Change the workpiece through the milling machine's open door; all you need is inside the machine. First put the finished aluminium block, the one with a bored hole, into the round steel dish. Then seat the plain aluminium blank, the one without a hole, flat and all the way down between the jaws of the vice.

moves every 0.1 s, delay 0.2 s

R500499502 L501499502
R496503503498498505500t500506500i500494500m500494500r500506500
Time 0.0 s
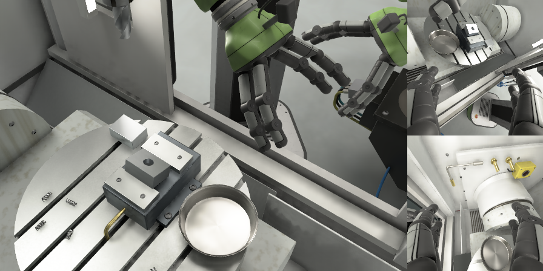C551 R540603345559559444431501428126t518426647i518574647m482574647r482426647e507602448 L561619382428569501467464587126t518574647i518426647m482426647r482574647e607607453

R488508506494496512500t500512500i500489500m500489500r500511500
R479514510491492521500i500489500m500489500r500511500
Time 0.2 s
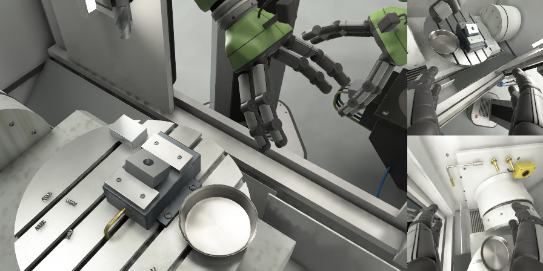C551 R539603345558560444431499427126t518427647i518573647m482573647r482427647e507602448 L561619382428569501467464587126t518574647i518426647m482426647r482574647e607607453

R471520513489489528500t500509499i500489499m500489499r500511499
R468523514488487532500t500506500i500496500m500496500r500504500
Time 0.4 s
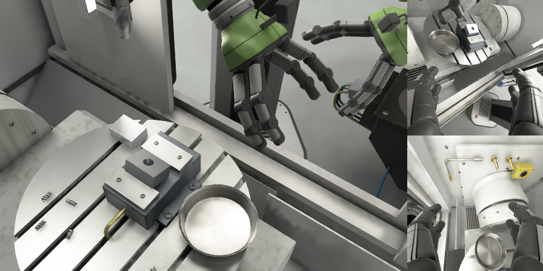C551 R536605346554562443434490426115t518435647i518566647m482566647r482434647e507603449 L561619382428569501467464587126t518574647i518426647m482426647r482574647e607607453

R467524515489485534500i500496500m500496500r500504500
R467524515492484535500t500499501i500493501m500493501r500507501
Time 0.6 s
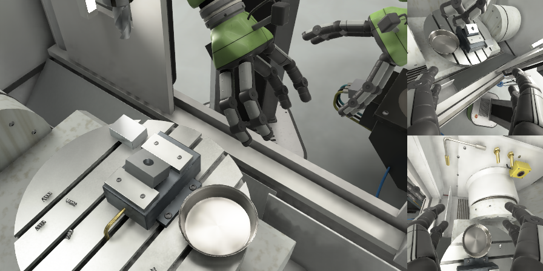C551 R530610349545568442445470422104t518440647i518560647m482560647r482440647e506605451 L561619382428569501467464587126t518574647i518426647m482426647r482574647e607607453

R467525514494484535500t500511502i500475500m500475500r500525500
R467525513496483534500t500501500i500499500m500499500r500501500
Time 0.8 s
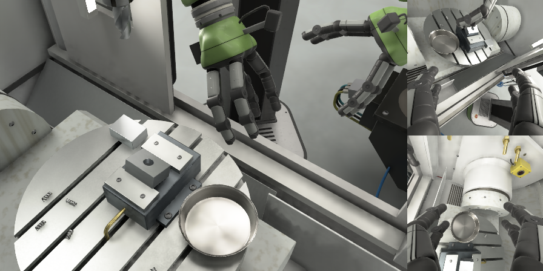C551 R520616352532575441469450419100t518442647i518557647m482557647r482443647e506610455 L561619382428569501467464587126t518574647i518426647m482426647r482574647e607607453

R467525513498482534500t500509500i500491500m500491500r500509500
R467525514500481534500t500496498i500513499m500513499r500487499
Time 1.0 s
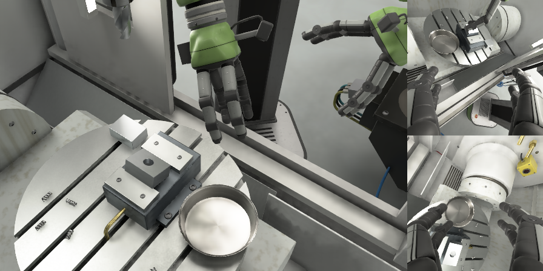C551 R515621354523578442486443419084t518446648i518546648m482546648r482454648e506611456 L561619382428569501467464587126t518574647i518426647m482426647r482574647e607607452

R468526514501481534500t500497499
R468526513503481533500
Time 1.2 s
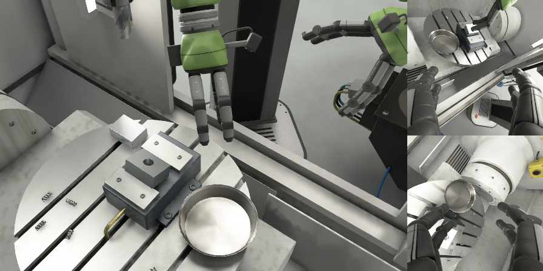C551 R508626357511581443510442419084t518448648i518548648m482548648r482452648e506614458 L561619382428569501467464587126t518574647i518426647m482426647r482574647e607607452

R468526513506481533500
R468527512508481533500
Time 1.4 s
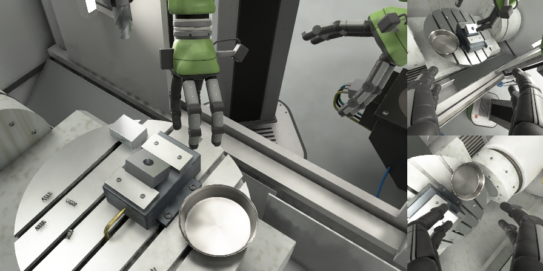C551 R501631360500583445535448422094t518444647i518554647m482554647r482446647e506618460 L561619382428569501467464587126t518574647i518426647m482426647r482574647e607607452

R469528511509481532500
R473526509510483529500
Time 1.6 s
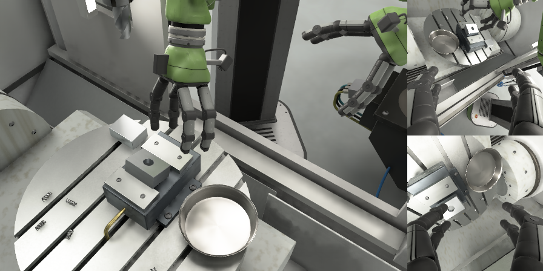C551 R493637362488584448556463426097t518444647i518556647m482556647r482444647e506621462 L561619382428569501467464587126t518574647i518426647m482426647r482574647e607607452

R480522507509486523500
R488514504506491515500
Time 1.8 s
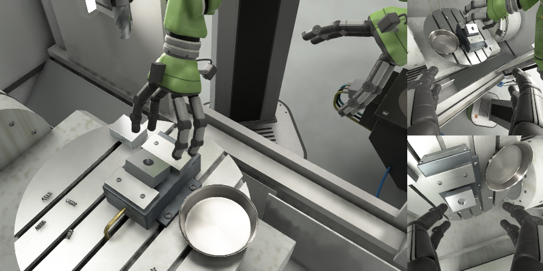C551 R486643364476584451572481433097t518443647i518557647m482557647r482443647e507624464 L561619382428569501467464587126t518574647i518426647m482426647r482574647e607607452

R495506502
R500501501
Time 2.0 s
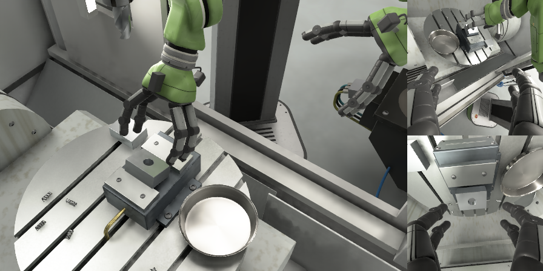C551 R482647365468583454580497439097t518443647i518557647m482557647r482443647e507626465 L561619382428569501467464587126t518574647i518426647m482426647r482574647e607607452

hold
hold
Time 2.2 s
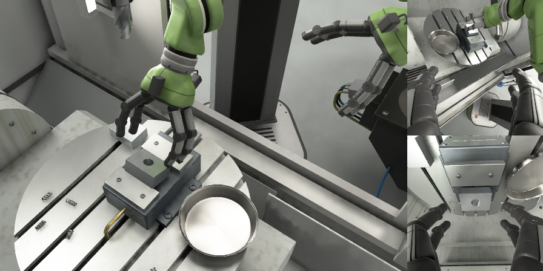C551 R482648365466582454581500441097t518443647i518557647m482557647r482443647e507627465 L561619382428569501467464587126t518574647i518426647m482426647r482574647e607607452

hold
hold
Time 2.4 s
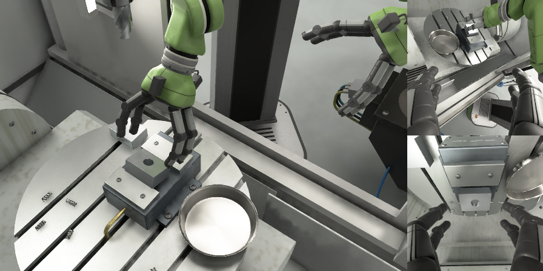C551 R482648365466582454580500441097t518443647i518557647m482557647r482443647e507627465 L561619382428569501467464587126t518574647i518426647m482426647r482574647e607607452

R501498502
hold
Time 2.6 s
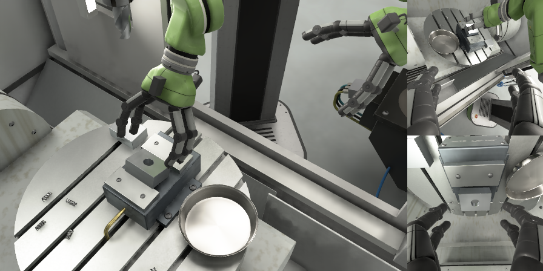C551 R482648365466582454580500441097t518443647i518557647m482557647r482443647e507627465 L561619382428569501467464587126t518574647i518426647m482426647r482574647e607607452

hold
R500500501t500502500i500499500m500499500r500501500
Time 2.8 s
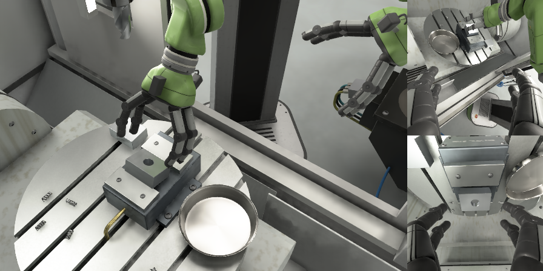C551 R482648366466582454580500440097t518443647i518557647m482557647r482443647e507627466 L561619382428569501467464587126t518574647i518426647m482426647r482574647e607607452

R499507500t500506500i500495500m500495500r500505500
R498515498
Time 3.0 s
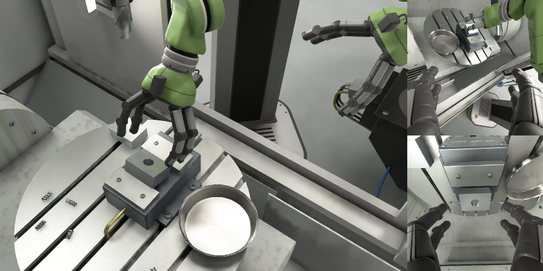C551 R482648366466582454580500440097t518443647i518557647m482557647r482443647e507627466 L561619382428569501467464587126t518574647i518426647m482426647r482574647e607607452

R497522496i500495500m500495500r500505500
R496524495500500501500t500505501i500489501m500489501r500511501
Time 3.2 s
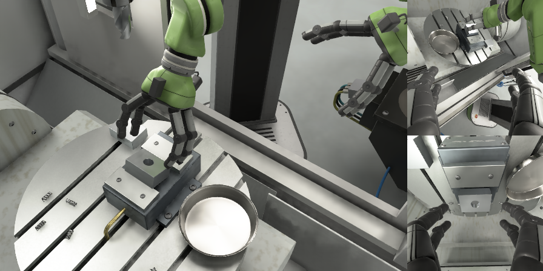C551 R481650365466582454580500440092t518447647i518554647m482554647r482446647e507627466 L561619382428569501467464587126t518574647i518426647m482426647r482574647e607607452

R496521496t500498500i500498500m500498500r500502500
R498514498500500500500t500499500i500495500m500495500r500505500
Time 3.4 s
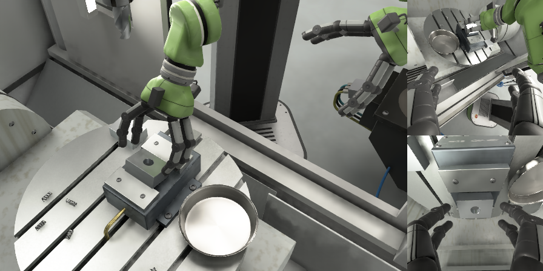C551 R480657364466582455580500440085t518450647i518550647m482550647r482450647e507629466 L561619382428569501467464587126t518574647i518426647m482426647r482574647e607607452

R500506500t500499499i500504499m500504499r500496499
Ri500503500m500503500r500497500
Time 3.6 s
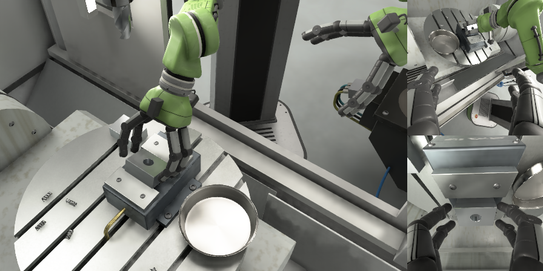C551 R480660363466582455580501440082t518450647i518547647m482547647r482453647e507629466 L561619382428569501467464587126t518574647i518426647m482426647r482574647e607607452

hold
hold
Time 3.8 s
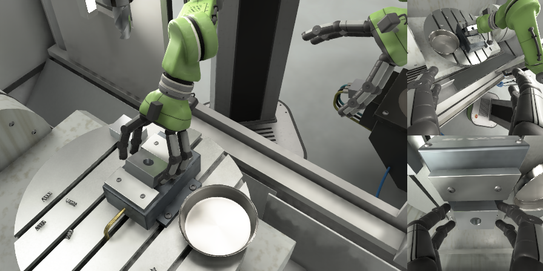C551 R480661363466582455580500440083t518449647i518548647m482548647r482452647e507630466 L561619382428569501467464587126t518574647i518426647m482426647r482574647e607607452

R500499501t500504500i500497500m500497500r500503500
Rt500506500i500496500m500496500r500504500
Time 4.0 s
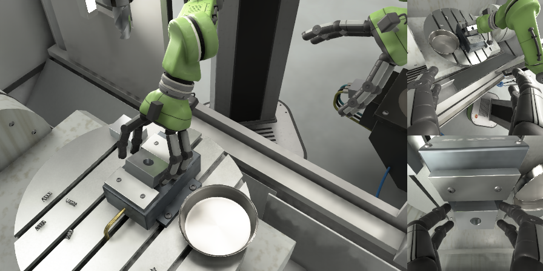C551 R480660363466582455580500440085t518450646i518550647m482550647r482450647e507630466 L561619382428569501467464587126t518574647i518426647m482426647r482574647e607607453

Ri500496500m500496500r500504500
Ri500495500m500495500r500505500
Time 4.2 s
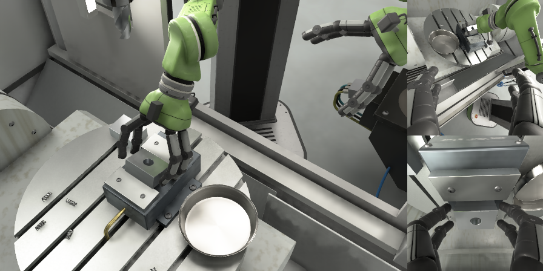C551 R480661363466582455580500440082t518452646i518549647m482549647r482451647e507630466 L561619382428569501467464587126t518574647i518426647m482426647r482574647e607607452

Ri500495500m500495500r500505500
Ri500495500m500495500r500505500
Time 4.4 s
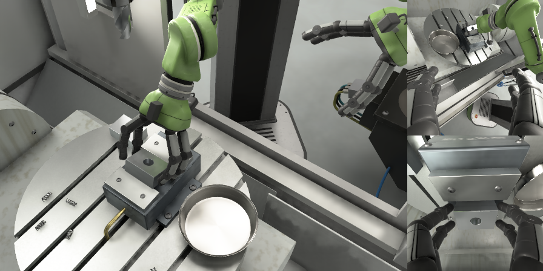C551 R480661363466582455580500440075t518455646i518547647m482547647r482453647e507630466 L561619382428569501467464587126t518574647i518426647m482426647r482574647e607607452

Rt500503500i500495500m500495500r500505500
Rt500505500i500495500m500495500r500505500
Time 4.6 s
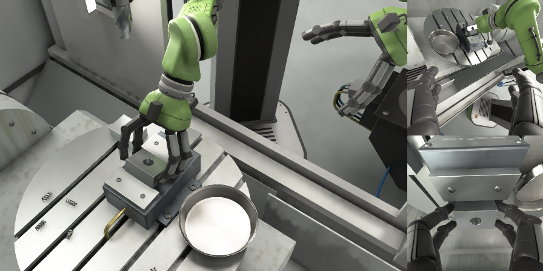C551 R480661363466582455580500440073t518456646i518544647m482544647r482456647e507630466 L561619382428569501467464587126t518574647i518426647m482426647r482574647e607607452

Ri500500499m500501500r500505500
Rt500501500i500501500r500500499
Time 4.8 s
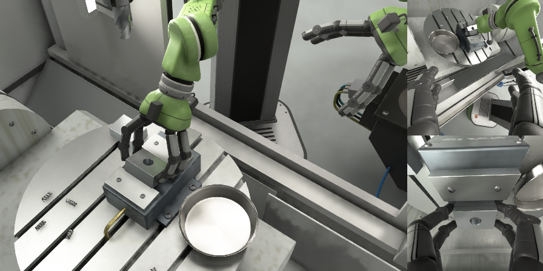C551 R480661363466582455580500440070t518457646i518542647m482542647r482458647e507630466 L561619382428569501467464587126t518574647i518426647m482426647r482574647e607607452

Rt500512498i500482497m500482497r500518497
Rt500524495i500462491m500462490r500535491
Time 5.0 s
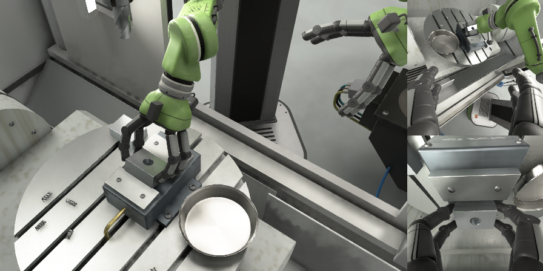C551 R480661363466582455580500440068t518459646i518543646m482543647r482459647e507630466 L561619382428569501467464587126t518574647i518426647m482426647r482574647e607607452

R501498501t500534490i500450482m500451482r500547483
R502492500i500452483m500453484
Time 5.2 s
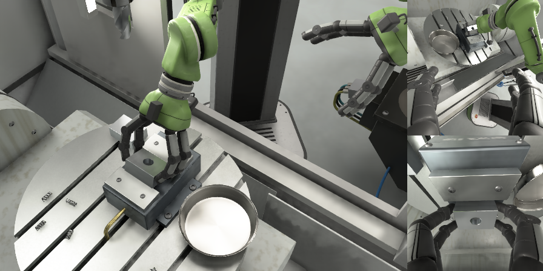C551 R480661363466582455580500440065t518460646i518541646m482541646r482460646e507630466 L561619382428569501467464587126t518574647i518426647m482426647r482574647e607607452

R506484498
R516477491501500499500
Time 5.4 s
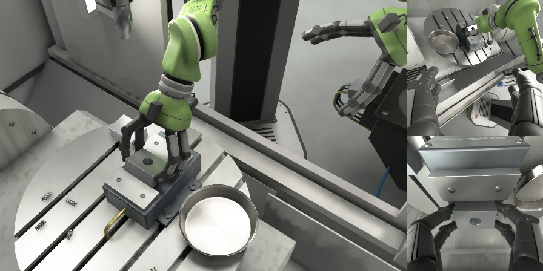C551 R480661363466583455580500440063t518461646i518540646m482540646r482461646e507630466 L561619382428569501467464587126t518574647i518426647m482426647r482574647e607607452

R527475483504500497500e507483471
R536481476507500495500e509476461
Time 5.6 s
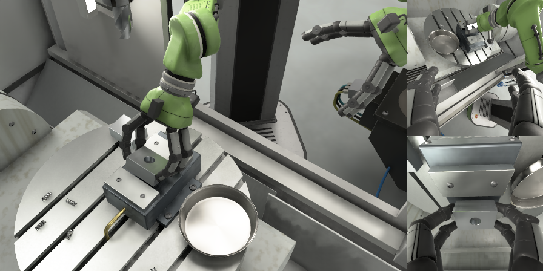C551 R481657362466583455580500440063t518461646i518540646m482540646r482461646e507629465 L561619382428569501467464587126t518574647i518426647m482426647r482574647e607607452

R542488472509500494500e512470458
R544495471509500493500e513466456
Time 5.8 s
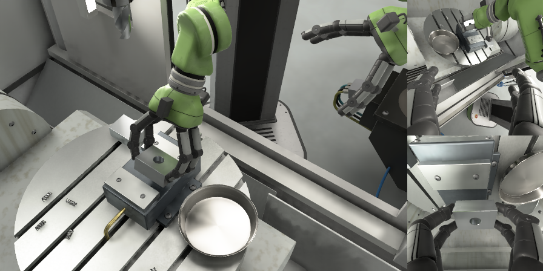C551 R489652356469586459580500440063t518461646i518540646m482540646r482461646e509623455 L561619382428570501467464587126t518574647i518426647m482426647r482574647e607607452

R543500472509500492500
R539509475509500493500 L500499502
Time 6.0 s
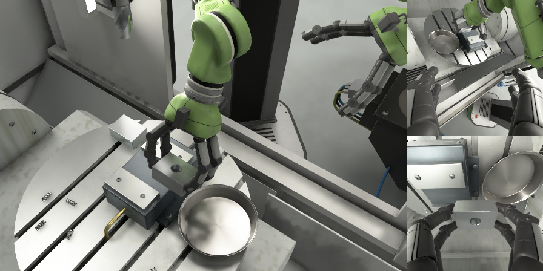C551 R496651351472589464580501440063t518461646i518540646m482540646r482461646e511620451 L561619382428570501467464587126t518574647i518426647m482426647r482574647e607607452

R534515478507499494500
R523519487504499496500
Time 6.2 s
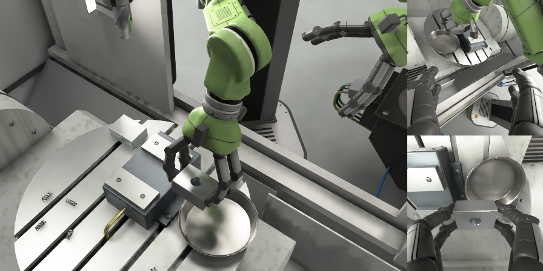C551 R505653345477593470580501440063t518461646i518540646m482540646r482461646e513613442 L561620382428569501467464587126t518574647i518426647m482426647r482574647e607607453

R511517495
R503511500500500499500
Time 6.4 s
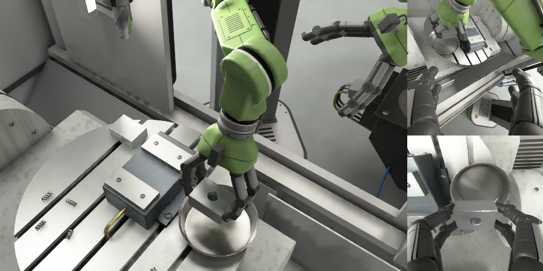C551 R512657341480595475580501440063t518461646i518540646m482540646r482461646e516606435 L561619382428569501467464587126t518574647i518426647m482426647r482574647e607607453

hold
hold
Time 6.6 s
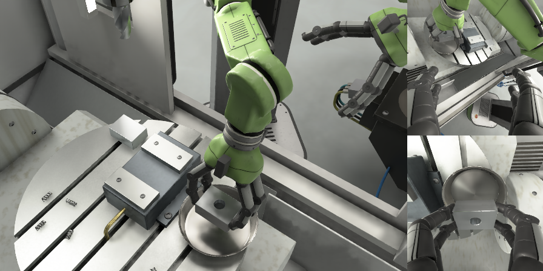C551 R513661340481595476580501441063t518461646i518540646m482540646r482461646e517604433 L561619382428569501467464587126t518574647i518426647m482426647r482574647e607607453

hold
R500509502500500499500
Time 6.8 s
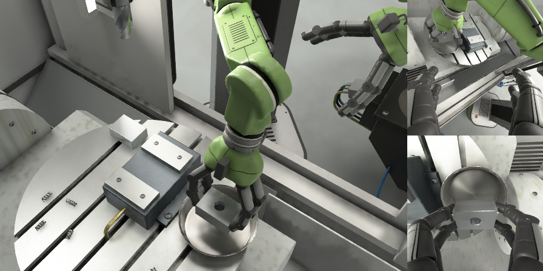C551 R513661340481595476580501440063t518461646i518540646m482540646r482461646e517604432 L561619382428569501467464587126t518574647i518426647m482426647r482574647e607607453

R500519502501500499500
R500525503502500499500
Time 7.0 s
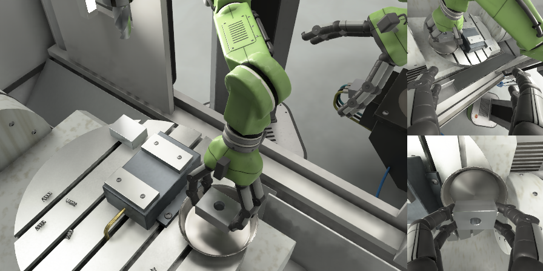C551 R513662340482595476580500440063t518461646i518540646m482540646r482461646e517604432 L561619382428569501467464587126t518574647i518426647m482426647r482574647e607607453

R500521502
R500517502
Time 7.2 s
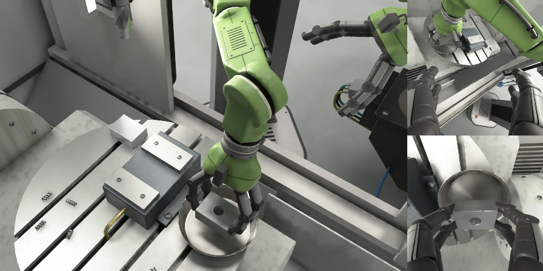C551 R513667340482596477580501440063t518461646i518540646m482540646r482461646e517605432 L561619382428569501467464587126t518574647i518426647m482426647r482574647e607607452

R501511502
R501504502
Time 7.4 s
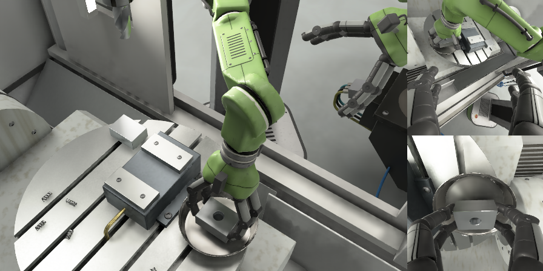C551 R513672340483596478580501440063t518461646i518540646m482540646r482461646e516605431 L561619382428569501467464587126t518574647i518426647m482426647r482574647e607607452

hold
hold
